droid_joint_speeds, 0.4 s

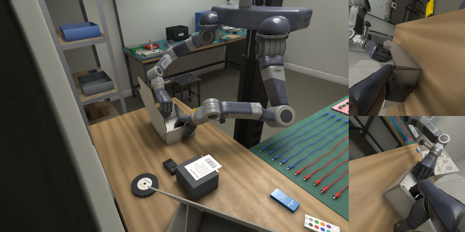R joints 52 63 -95 90 94 -54 -70, 469 -94 35, 23 8 -97, -9 99 6, 52, tips 17 -7 123, 21 61 126, 5 59 125, -13 58 122, -27 61 109. L joints 57 36 -76 93 67 -68 -93, 493 117 22, 52 -7 -85, 21 98 4, 2, tips 18 -41 123, 24 -60 125, 4 -58 125, -13 -56 122, -27 -56 109. Torso joints 541. Base. Camera 880 786 637, -39 -75 -54, -86 51 -7

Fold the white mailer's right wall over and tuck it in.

[0.32, -0.18, -0.11, 0.15, -0.15, 0.27, -0.37, 0.61, 0.000, 0.000, 0.000, 0.000, -0.020, -0.004, -0.001, -0.004, 0.001, 0.000, 0.000, 0.000, 0.000, 0.000, 0.000, -0.01, 0.00, 0.00, -0.01, 0.00, 0.00, 0.00, 1.00, 0.002, -0.002, -0.002, 0.000, 0.000, 0.000, 0.000, 0.000, 0.000, 0.000, 0.000, 0.000, 0.002, 0.002, 0.000, 0.000, 0.000, 0.000, 0.000]
